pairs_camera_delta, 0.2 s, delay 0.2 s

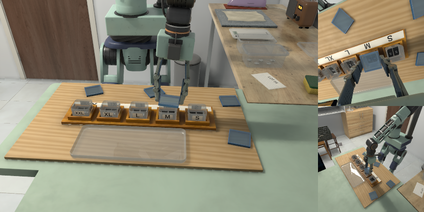R 32 -32 758, -8 85 51, 99 13 -7, 58. Base. Camera 492, 0 -83 -56

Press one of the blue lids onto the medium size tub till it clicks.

position x=-2 y=+5 z=-4 rotation rx=-0.6 ry=-2.3 rz=-1.1 grip=-11 | base forward=+0 left=+0 turn_left=+0.0
